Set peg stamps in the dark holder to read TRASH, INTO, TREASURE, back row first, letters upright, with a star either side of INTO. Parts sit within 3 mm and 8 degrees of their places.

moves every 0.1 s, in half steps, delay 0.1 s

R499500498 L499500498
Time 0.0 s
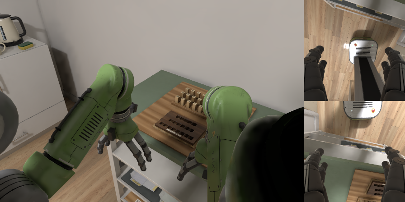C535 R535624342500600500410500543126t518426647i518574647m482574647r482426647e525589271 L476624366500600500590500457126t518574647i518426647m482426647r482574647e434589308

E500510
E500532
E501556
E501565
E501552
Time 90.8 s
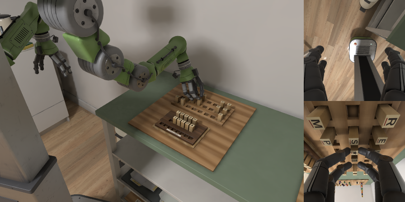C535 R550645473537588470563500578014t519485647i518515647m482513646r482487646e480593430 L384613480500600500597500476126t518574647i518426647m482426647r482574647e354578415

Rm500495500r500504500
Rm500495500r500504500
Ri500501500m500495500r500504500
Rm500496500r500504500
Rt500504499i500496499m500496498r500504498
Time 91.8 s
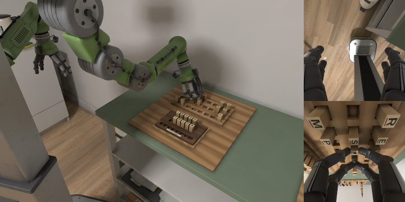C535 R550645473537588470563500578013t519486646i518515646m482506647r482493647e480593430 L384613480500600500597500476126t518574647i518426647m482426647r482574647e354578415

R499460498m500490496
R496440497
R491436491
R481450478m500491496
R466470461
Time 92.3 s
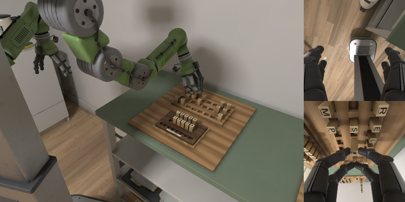C535 R549634472538588471563499578012t519486646i518515646m482505647r482494646e479592429 L384613481500600500597500476126t518574647i518426647m482426647r482574647e354578415

R449484444
R440492433
R438496430
R440500429
R440502429
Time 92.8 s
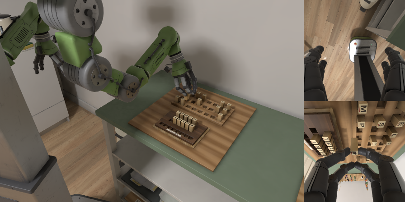C535 R538631459538588471562499578012t519486646i518515646m482505647r482494646e470597418 L384613480500600500597500476126t518574647i518426647m482426647r482574647e354578415

R440502429
R440500429
R447504435
R457510447
R473522466
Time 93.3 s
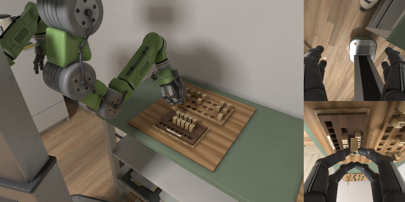C535 R523631442538588471562499578012t519486646i518515646m482505647r482494646e457601401 L384613480500600500597500476126t518574647i518426647m482426647r482574647e354578415

R490536483
R501542493
R504538498498500501500
R502524499
R499510498
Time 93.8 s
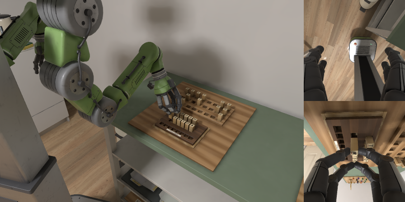C535 R520640437537588470563500578012t519486646i518515646m482505647r482494646e453605396 L384613481500600500597500476126t518574647i518426647m482426647r482574647e354578415

hold
hold
hold
R499504498
R501508497
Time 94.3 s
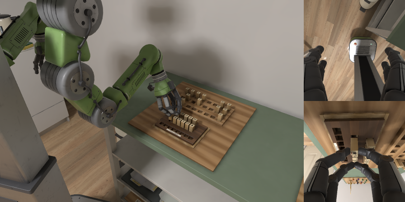C535 R520640437537588470563500578012t519486646i518515646m482505647r482494646e453605396 L383613480500600500597500476126t518574647i518426647m482426647r482574647e354578415

R501512497
R499514498
R498518496505500496500
R496518497507500492500
R496512497508500494500
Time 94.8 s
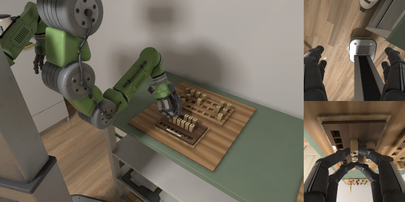C535 R521644437538588470563499578012t519486646i518515646m482505647r482494646e453606395 L384613481500600500597500476126t518574647i518426647m482426647r482574647e354578415

hold
hold
hold
Rt500504498i500494498m500493497r500507497
R498498496t500501499i500498499m500498499r500502499
Rt500499500i500501500m500501500r500499500
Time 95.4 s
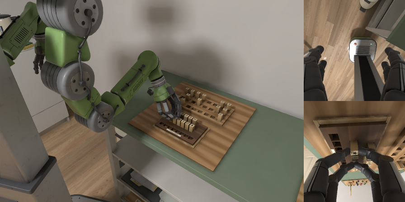C535 R520646437540588473563495578012t519486646i518515646m482505647r482494646e451606392 L384613480500600500597500476126t518574647i518426647m482426647r482574647e354578415

Rt500499500m500501500r500499500
Rt500498500i500502500m500502500r500498500
R497496499t500497500i500503500m500502500r500498500
R500480500t500496500i500505500m500506500r500494500
R504464503i500503500m500510500r500491500
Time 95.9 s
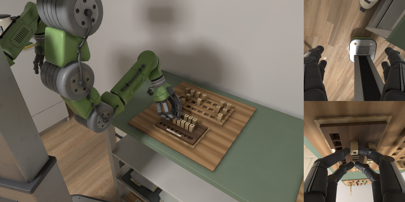C535 R520645437540588473563495578017t519484646i518517646m482508647r482491646e451606392 L383613480500600500597500476126t518574647i518426647m482426647r482574647e354578415

R523462507498500501500t500500501i500501500
R545472510t500501500i500498500
R573482518496500502500
R594490526
R606496532498500501500
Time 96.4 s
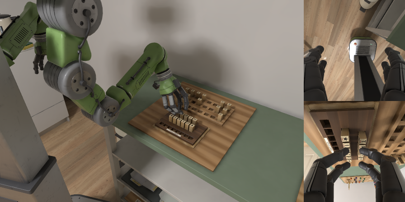C535 R529638439540588472563496578020t519482646i518518646m482517647r482483647e457605400 L383613480500600500597500476126t518574647i518426647m482426647r482574647e354578415

R608498531498500501500
R607496529498500501500
R604496528
R604498528500500500500
R602500529
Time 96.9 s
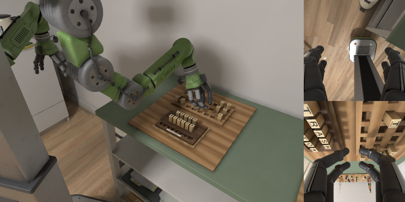C535 R556638447538588470563499577020t519482646i518518646m482518647r482482647e476599415 L384613481500600500597500476126t518574647i518426647m482426647r482574647e354578415

R585506524500498500500
R560514518
R530522508
R508526503
R496524500
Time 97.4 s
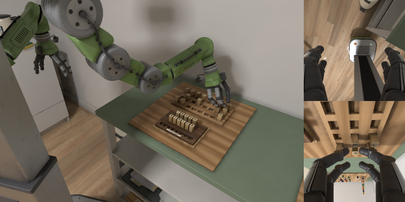C535 R575642452537588469563501578020t519482646i518518646m482518647r482482647e491591424 L384613481500600500597500476126t518574647i518426647m482426647r482574647e354578415

R496518500
R497510499
hold
hold
hold
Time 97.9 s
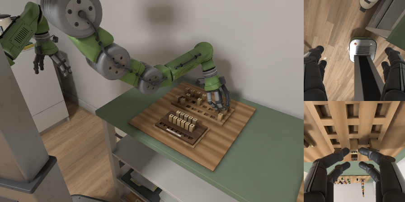C535 R575645453538588470563500578020t519482646i518518646m482518647r482482647e491591424 L384613480500600500597500476126t518574647i518426647m482426647r482574647e354578415

hold
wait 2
R496498497
hold
hold
R497496499
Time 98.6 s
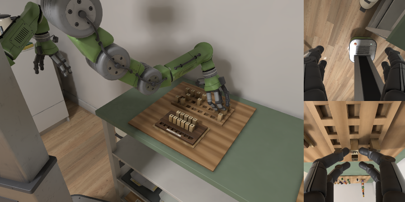C535 R575645452538588470563500578020t519482646i518518646m482518647r482482647e491592424 L384613480500600500597500476126t518574647i518426647m482426647r482574647e354578415

hold
Rt500504500i500496500m500494499r500505500
R498500501
Rt500504500m500495500r500505500
R498500501i500499500m500496500r500505500
Rt500499500i500501500m500496500r500505500
Rm500495500r500505500
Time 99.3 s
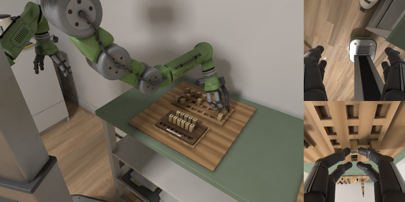C535 R575645453538588470563500578014t519486647i518515646m482512647r482488647e491591424 L384613480500600500597500476126t518574647i518426647m482426647r482574647e354578415

Rm500495500r500505500
Rm500495500r500505500
Rt500502499i500497499m500498499r500503499
Rt500506498i500491497m500493496r500507496
Rt500504500i500496500m500497499r500503499
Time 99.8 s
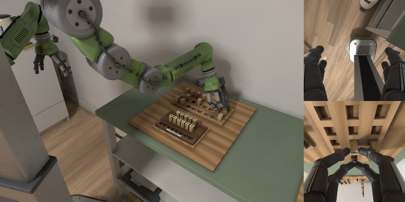C535 R575645453538588470563500578014t519485646i518515646m482507647r482493647e491591424 L384613480500600500597500476126t518574647i518426647m482426647r482574647e354578415

Rt500501500i500499500m500496499r500504499
Rt500504498i500494498m500492497r500509497
Ri500492497m500491496
R499490498t500506498i500492497m500490496r500510496
R497478499
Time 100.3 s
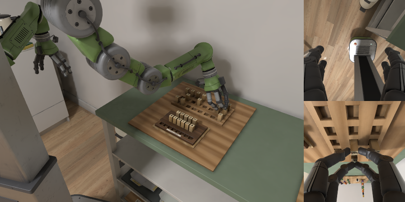C535 R575645453538588470563500578012t519486646i518514646m482506647r482495647e491591424 L384613480500600500597500476126t518574647i518426647m482426647r482574647e354578415

R497460499
R497440499t500505498
R490434489
R475448474
R454470453
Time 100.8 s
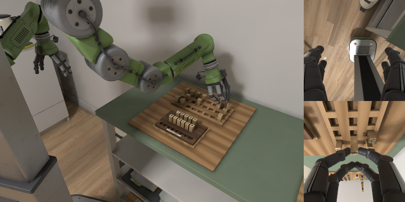C535 R575635452538587470563500578012t519486646i518514646m482506647r482495647e491590424 L384613480500600500597500476126t518574647i518426647m482426647r482574647e354578415

R438484434
R426494420
R422498415
R421500413
R422500415
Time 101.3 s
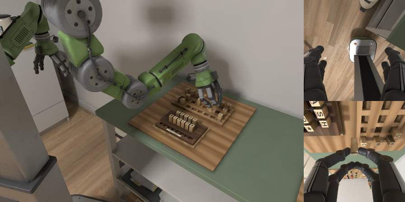C535 R560631436538588471562499578012t519486646i518514646m482506647r482495647e477599411 L384613480500600500597500476126t518574647i518426647m482426647r482574647e354578415

R424500414498502501500
R426500414
R434504421
R448512436
R467524458
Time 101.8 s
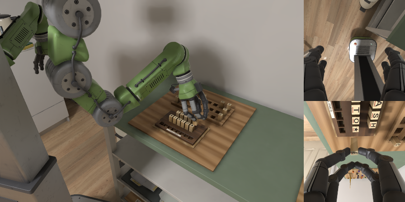C535 R541631416538588470563499578012t519486646i518514646m482506647r482494647e457604396 L384613480500600500597500476126t518574647i518426647m482426647r482574647e354578415

R486536480
R498540492
R503536496
R501526497
hold
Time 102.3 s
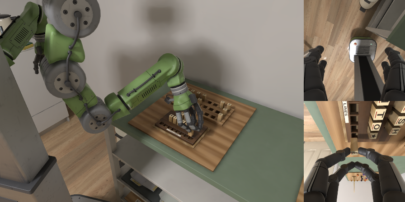C535 R538639410538588469563500578012t519486646i518514646m482506647r482495647e450606392 L384613480500600500597500476126t518574647i518426647m482426647r482574647e354578415

hold
hold
R500502500
R503506501
R503512501
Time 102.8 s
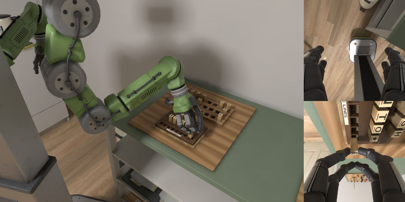C535 R538640410538587469563500578012t519486646i518514646m482506647r482495647e450606392 L383613480500600500597500476126t518574647i518426647m482426647r482574647e354578415

R500516500
R496518497505500496500
R496518495507500492500
R496510495508500494500
hold
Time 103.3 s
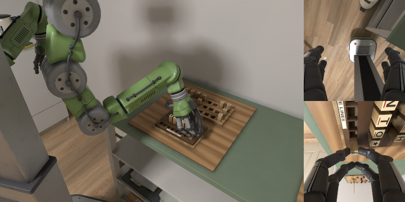C535 R538645410540587471563497578012t519486646i518514646m482506647r482495647e448607390 L384613480500600500597500476126t518574647i518426647m482426647r482574647e354578415

hold
R500500500
Rt500504499i500494498m500493497r500507497
R497500499t500501499i500498499m500498499r500503499
Rt500499500i500501500m500501500r500499500
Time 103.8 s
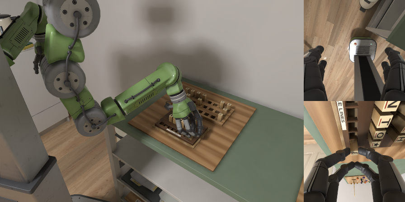C535 R538645410541587473563494577012t519486646i518514646m482506647r482494647e447607390 L384613480500600500597500476126t518574647i518426647m482426647r482574647e354578415

Rt500499500i500501500m500501500r500499500
Rt500498500i500502500m500502500r500498500
Rt500498500i500502500m500502500r500498500
R499496498t500495500i500505500m500506500r500494500
R499480498t500497500i500503500m500509500r500489500
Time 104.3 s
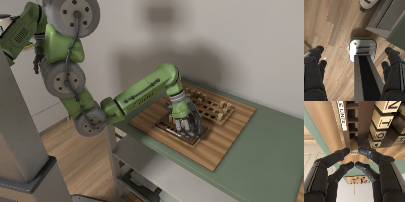C535 R538645410541587473563494578019t519482646i518518646m482510647r482491647e447607390 L384613480500600500597500476126t518574647i518426647m482426647r482574647e354578415

R503464501t500499500i500501500
R518462514498500501500t500501500i500499500r500494500
R535472532
R560484551496500502500
R576492566
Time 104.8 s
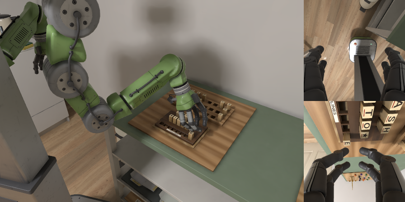C535 R544638416540587472563496578021t519482646i518518646m482518647r482482647e456606395 L383613480500600500597500476126t518574647i518426647m482426647r482574647e354578415

R584496573499500503500
R584498573499500503500
R584498573498500501500
R583496571
R583496571500498500500
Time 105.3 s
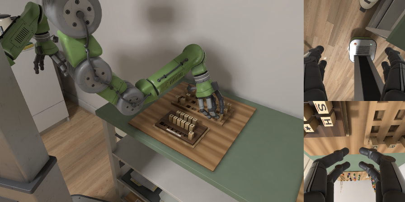C535 R564638433538587469564499577021t519482646i518518646m482518647r482482647e475601408 L384613481500600500597500476126t518574647i518426647m482426647r482574647e354578415

R580498570500498500500
R566506559
R547516542
R523522520
R507524506502500499500
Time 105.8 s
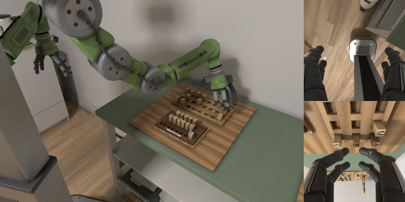C535 R581640447538587469563501577021t519482646i518518646m482518647r482482647e493590422 L384613481500600500597500476126t518574647i518426647m482426647r482574647e354578415

R497524499
R496520497
R497512499
hold
hold
